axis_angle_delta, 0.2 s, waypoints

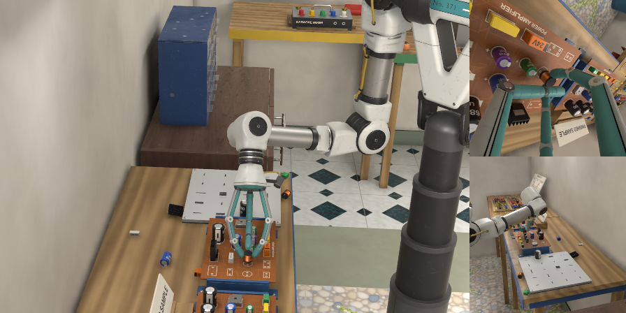R 494 -176 58, 41 43 -80, 57 57 59, 21, tips 0 23 184, 14 3 202, -14 4 203. Base. Camera 1498 844 1033, -61 -65 -45, -74 67 2

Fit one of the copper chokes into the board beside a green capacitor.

position: 0.0 0.0 -0.2; rotation: 0.31 -0.47 0.83 0.5; gripper: 0.7; thumb: 0.0 0.0 0.0; index: -1.7 -0.1 -0.5; middle: 1.8 -0.3 -0.5
base: 0.0 0.0 0.0
